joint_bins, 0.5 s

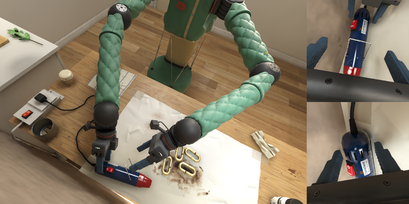R joints 92 1 -104 34 93 -41 113, 1193 78 42, 62 26 -74, -73 -15 -66, 58. L joints 87 35 -86 67 98 -36 -69, 1123 185 105, 64 -53 -56, -72 -14 -68, 104. Torso joints 452. Camera 1215 220 669, -50 -14 -85, -45 88 12

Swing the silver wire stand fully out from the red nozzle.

154 153 114 187 118 125 170 228 136 145 132 146 129 117 133 255 128
